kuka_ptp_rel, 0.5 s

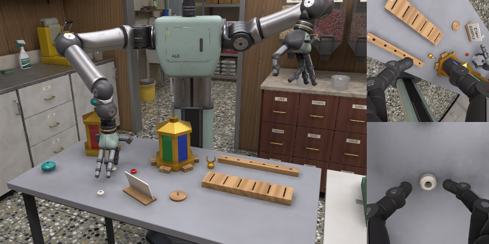R joints 93 45 -121 101 -60 -3 148, 497 -273 867, 0 1 -100, 100 -6 0, 41, tips 0 -31 145, 23 103 129, 0 28 147, -23 100 131. L joints 150 67 -130 103 -76 33 -124, 522 358 1244, 26 -35 -90, 23 -88 41, 40, tips 0 30 145, 23 -103 129, 0 -28 147, -23 -102 129. Torso joints 804. Base. Camera 1613 141 1489, -93 -10 -36, -10 99 -2

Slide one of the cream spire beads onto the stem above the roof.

R: PTP_REL {A1 -1.00, A2 -0.32, A3 -0.08, A4 -0.69, A5 0.72, A6 -0.48, A7 -0.33}
R: GRIP(25.2)
R: SET_thumb({thumb_x 0.0, thumb_y 4.3, thumb_z 0.0})
R: SET_middle({middle_x 0.0, middle_y -6.3, middle_z 0.0})
L: PTP_REL {A1 0.05, A2 0.04, A3 0.02, A4 0.07, A5 -0.04, A6 -0.02, A7 0.03}
L: GRIP(40.4)
